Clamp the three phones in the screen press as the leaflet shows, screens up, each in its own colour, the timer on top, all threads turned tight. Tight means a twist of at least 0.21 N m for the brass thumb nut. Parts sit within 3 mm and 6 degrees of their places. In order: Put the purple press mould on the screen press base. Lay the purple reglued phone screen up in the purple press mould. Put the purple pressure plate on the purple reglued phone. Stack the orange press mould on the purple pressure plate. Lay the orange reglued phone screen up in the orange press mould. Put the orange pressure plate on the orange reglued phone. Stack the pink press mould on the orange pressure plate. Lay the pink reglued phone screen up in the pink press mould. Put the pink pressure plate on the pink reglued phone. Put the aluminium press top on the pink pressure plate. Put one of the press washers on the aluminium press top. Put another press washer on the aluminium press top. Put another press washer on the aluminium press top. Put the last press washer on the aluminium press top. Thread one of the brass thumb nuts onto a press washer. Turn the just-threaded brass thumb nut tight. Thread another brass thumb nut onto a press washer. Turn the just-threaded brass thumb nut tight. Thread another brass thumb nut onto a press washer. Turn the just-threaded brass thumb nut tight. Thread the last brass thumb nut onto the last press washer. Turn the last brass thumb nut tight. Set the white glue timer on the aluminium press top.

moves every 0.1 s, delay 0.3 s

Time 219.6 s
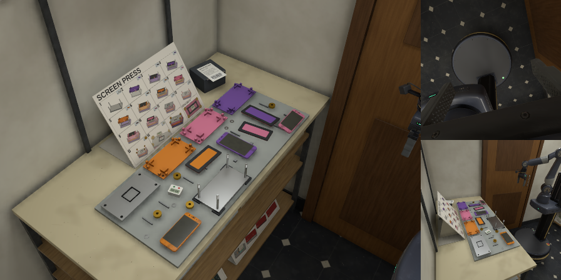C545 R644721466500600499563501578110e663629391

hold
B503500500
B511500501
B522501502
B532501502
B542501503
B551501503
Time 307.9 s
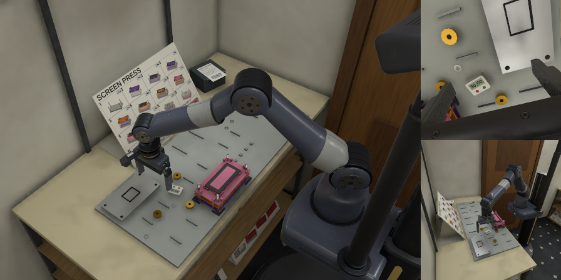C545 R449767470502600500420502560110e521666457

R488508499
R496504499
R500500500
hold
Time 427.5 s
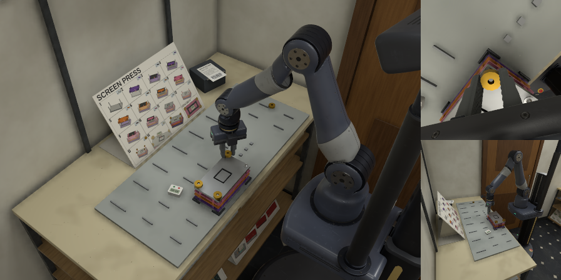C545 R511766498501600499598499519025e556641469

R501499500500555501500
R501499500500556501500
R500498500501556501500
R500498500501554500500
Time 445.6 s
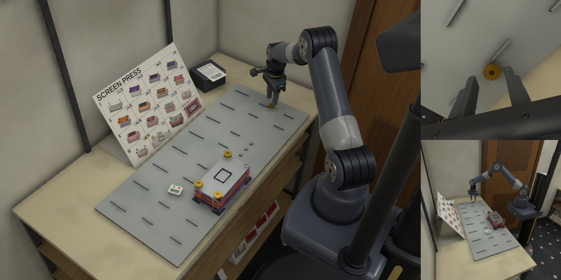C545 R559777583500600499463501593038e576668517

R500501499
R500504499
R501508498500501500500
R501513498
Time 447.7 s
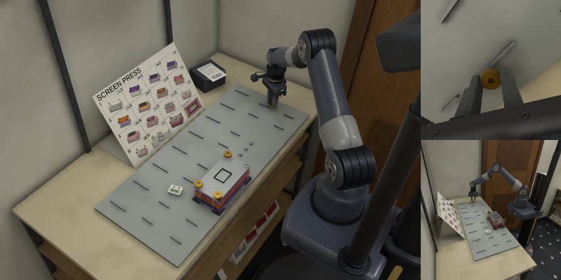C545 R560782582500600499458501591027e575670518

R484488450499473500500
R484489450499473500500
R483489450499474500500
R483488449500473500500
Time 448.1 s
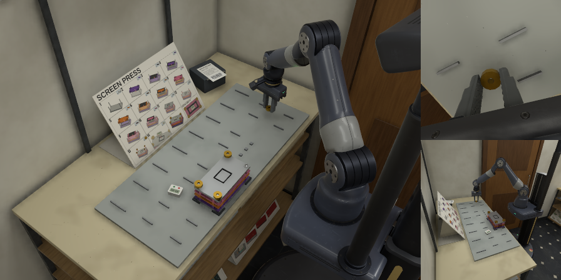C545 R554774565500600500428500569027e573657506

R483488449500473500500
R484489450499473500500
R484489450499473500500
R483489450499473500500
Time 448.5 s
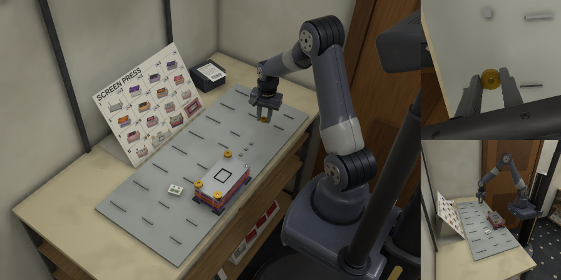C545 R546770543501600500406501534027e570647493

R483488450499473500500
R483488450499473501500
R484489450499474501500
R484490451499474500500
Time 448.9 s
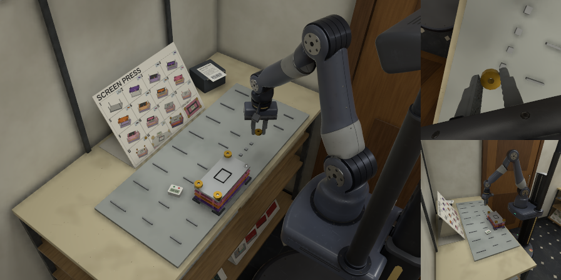C545 R539765521501600500400501494027e569639479

R484492454499474500500
R486497458499476500500
R491505472499485500500
R495511487499494500500
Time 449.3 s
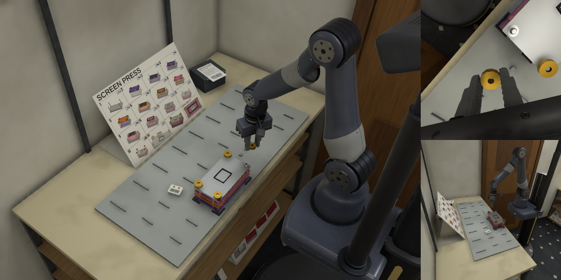C545 R531760499501600500411501454027e570634465

R498509496
hold
hold
hold
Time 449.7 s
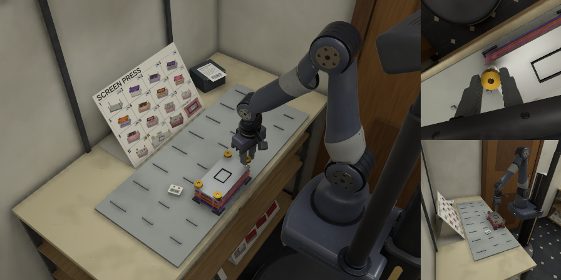C545 R527762487501600500425501434027e568634460

R500503501
R500506501
R500507501501500501500
R501506500
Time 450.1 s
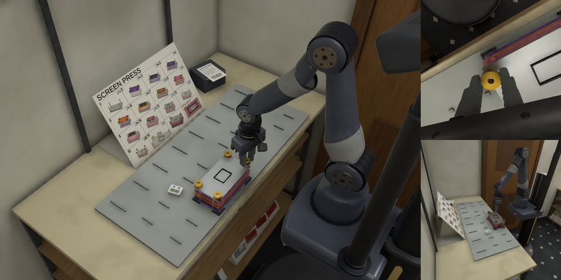C545 R527763486501600499425500434027e568634461

R501503500500500500500
hold
hold
R501501500500522500500
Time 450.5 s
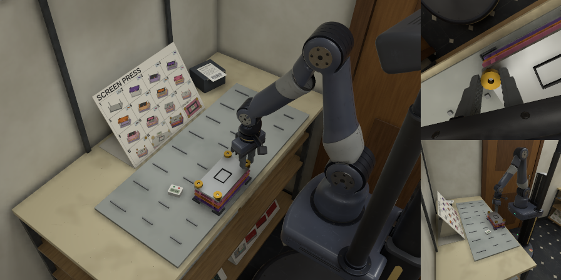C545 R527765487500600500425500434027e566635462

R501501500500544500500
R501501500500553500500
R501500500500554500500
R501500500500555500500
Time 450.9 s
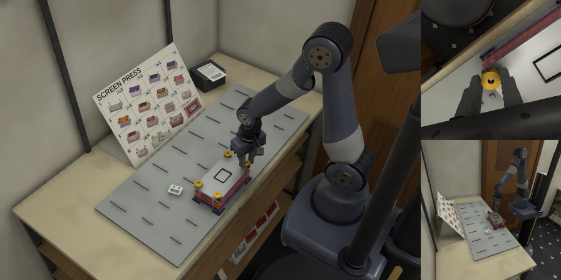C545 R527765487500600500412500453027e565635462

R501500500500555501500
R501500500500555501500
R501500500500554501500
R501500500500554501500
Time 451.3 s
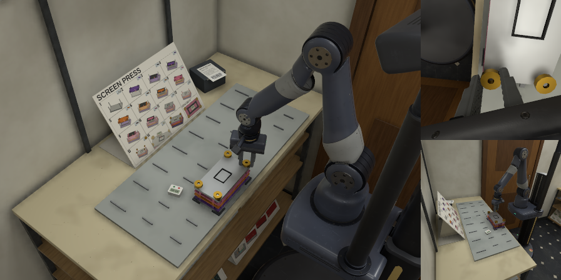C545 R527766487501600500406501533027e565635462

R501500500500555501500
R501500500500556500500
R501500500500555500500
R501500500500555500500
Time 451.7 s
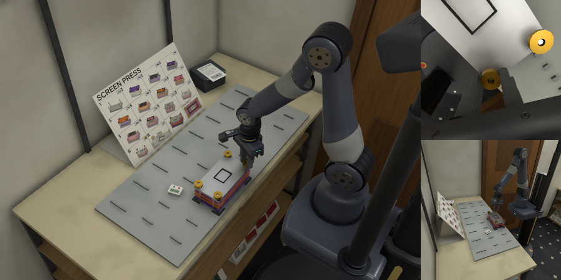C545 R527766487500600500460500592027e565635462

R501500500500554500500
R501500500500554501500
R501500500500556501500
R501500500500555500500
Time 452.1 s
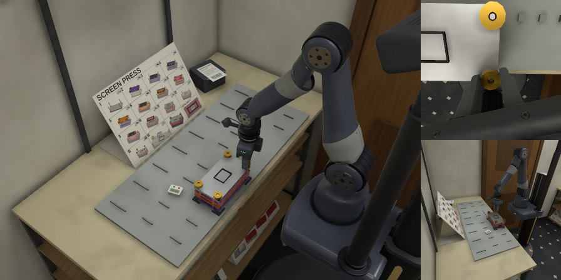C545 R527766487501600500541500591027e565635462

R501500500500555500500
R501500500500555501500
R501500500500555501500
R501500500500555501500
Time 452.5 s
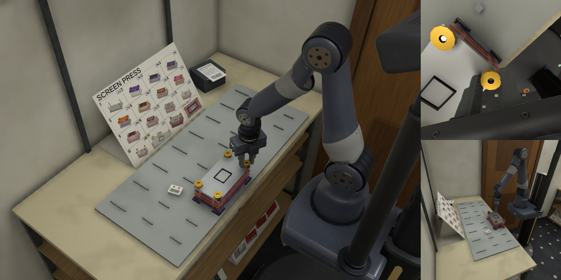C545 R527766487501600500595499531027e565635462

R501500500500555501500
R501500500500555501500
R501500500500556501500
R500500500500554501500
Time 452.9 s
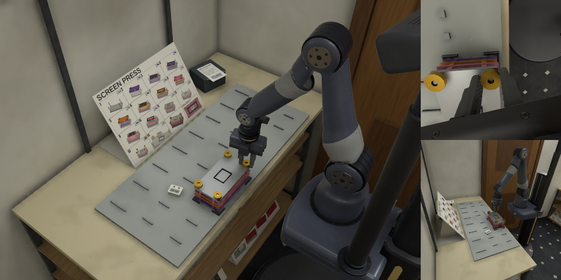C545 R527766487501600500587499450027e565635462

R500500500500554501500
R500500500500553500500
R500499500500549500500
R500499500500531500500
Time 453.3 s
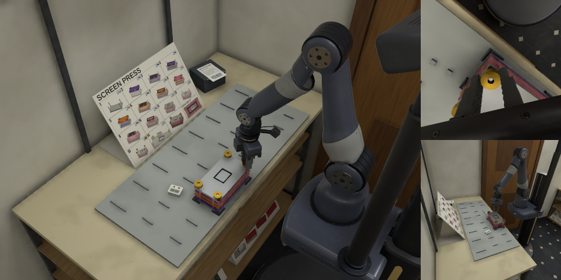C545 R527766487501600499521499402027e565635462

hold
hold
R501499500501500500500
hold
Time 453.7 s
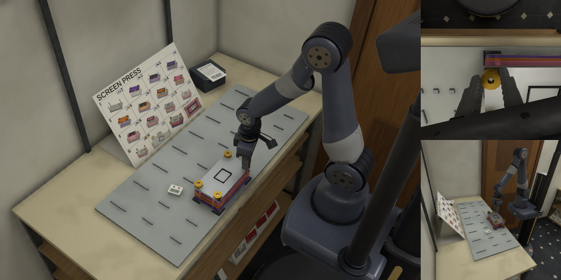C545 R527766487501600499465500406027e565635462

hold
R501500500500500500510
R501500500500500500506
hold
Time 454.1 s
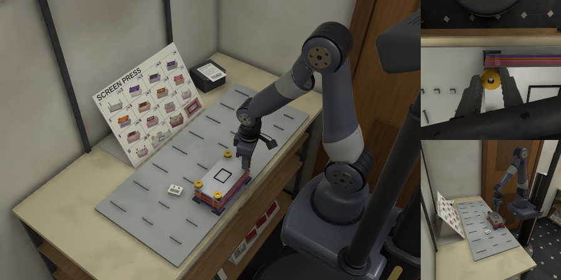C545 R527766487500600500465500406027e565635462

R500499500
R500499500500496500500
R501500500500478500500
R501500500500458500500
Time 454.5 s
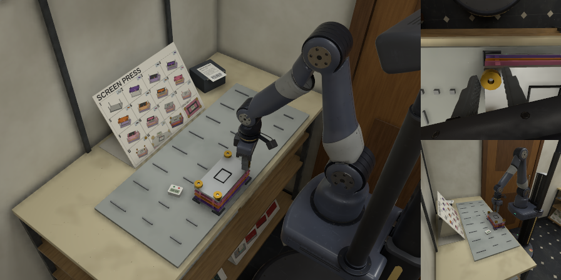C545 R527766486500600500465500406033e565635462

R501500500500448500500
R500499501500446500500
R501499501500445500500
R501500500500445500500
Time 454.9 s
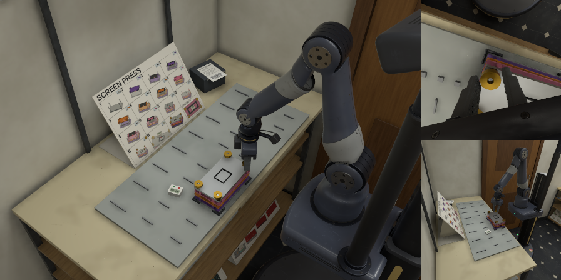C545 R527766486500600500507500400033e565635462

R501500500500445500500
R500500500500445500500
R500500500500445500500
R501500500500445500500
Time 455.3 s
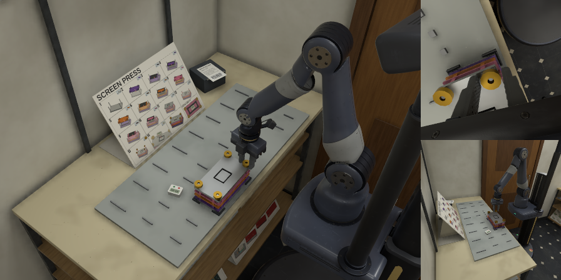C545 R527766487500600500579499438033e565635462

R501499500500445500500
R501499500501444500500
R500500500501445500500
R500500500500445499500
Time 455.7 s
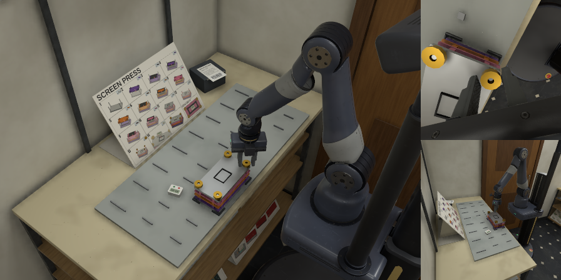C545 R527766487500600499599500517033e565635462

R500500500500445499500
R501499500500445500500
R501499500500446500500
R501500501500446500500
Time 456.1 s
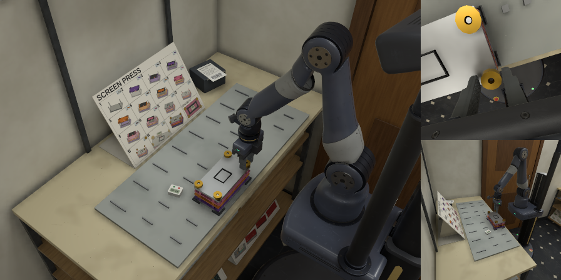C545 R527766487501600500553500585033e565635462

R501500500500445500500
R501500500500445500500
R501500500500446499500
R500500500501446499500
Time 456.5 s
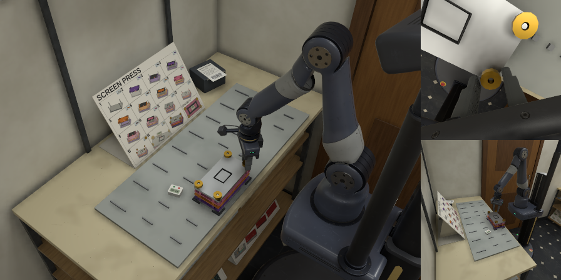C545 R527766487500600500473500596033e565635462

R500499500500446500500
R501499500500451500500
R501500501500469500500
R501501500500489500500
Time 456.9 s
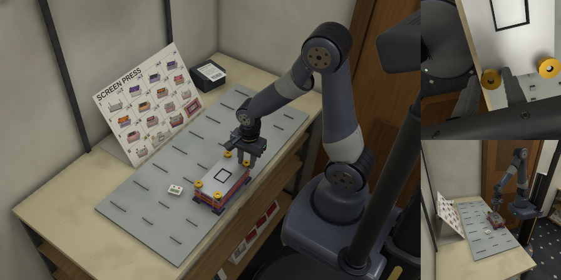C545 R527766486501600500411501545033e565635462

hold
hold
R500499500500500500481
hold
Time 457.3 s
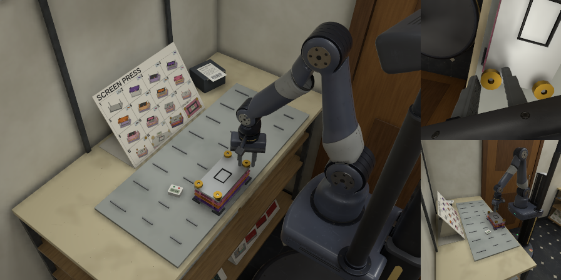C545 R527766487501600500400501509033e565636462

hold
hold
R501500500500504501500
R501500500500522501500
R501500500500542500500
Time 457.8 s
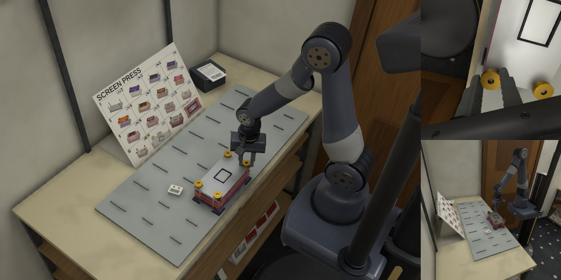C545 R527766486501600500400501509026e565636462

R501500500500552500500
R501500500500554501500
R501500500500554501500
R501500500500555501500
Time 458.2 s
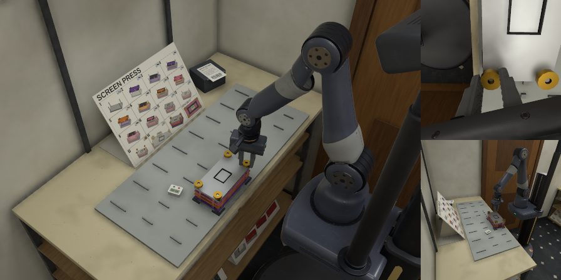C545 R527766486501600500409501542025e565635462

R501500500500555501500
R501499500500555501500
R501499500500555500500
R501499500500555500500
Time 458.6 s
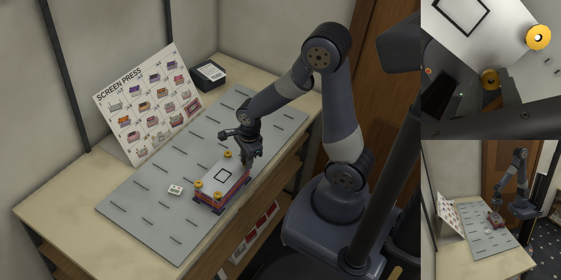C545 R527766487501600500469500595025e565636462

R501499500500554501500
R501499500500555501500
R501499500500555500500
R501499500500555500500
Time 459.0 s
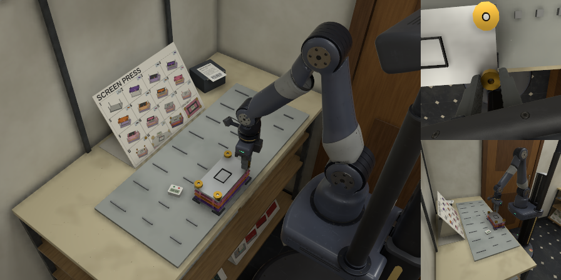C545 R527766487501600500550500587025e565636462

R501499500500556500500
R501499500500555501500
R501499500500555501500
R501499500500554501500
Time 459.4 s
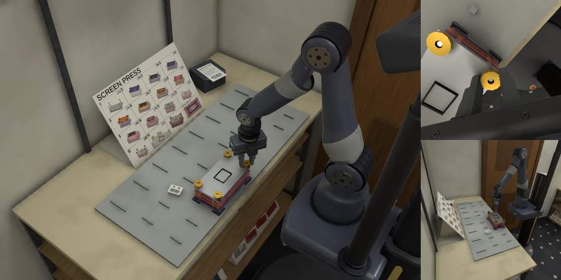C545 R527766487501600500598499522025e565636462

R501499500500555501500
R500499500500554501500
R500499500500554501500
R500499500500556501500
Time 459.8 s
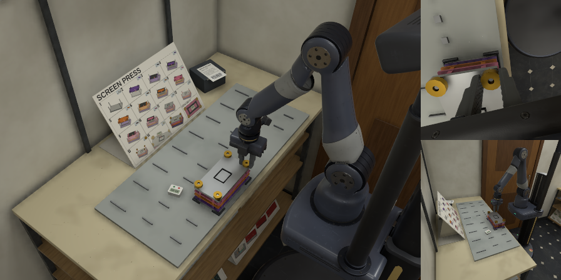C545 R527766487501600500581499442025e565636462

R500499500501554501500
R500499500501550501500
R500499500500531501500
R500499500500511500500
